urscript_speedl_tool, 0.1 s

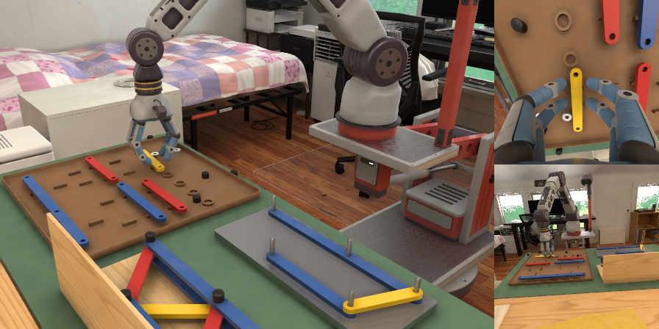R -213 468 1071, 3 100 -4, -87 0 -50, 29, tips 18 -23 147, 18 23 147, -18 23 147, -18 -23 146. Base. Camera 508, 0 42 91, 100 -1 0

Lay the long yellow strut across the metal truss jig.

speedl(in_tool([0.001, -0.003, 0.026, 0.00, 0.00, 0.00]), a=5)
rq_move(196)
set_thumb([0.000, 0.000, 0.000])
set_index([0.000, 0.000, 0.000])
set_middle([0.000, 0.000, 0.000])
set_ring([0.000, 0.000, 0.000])
set_base([0.000, 0.000, 0.00])
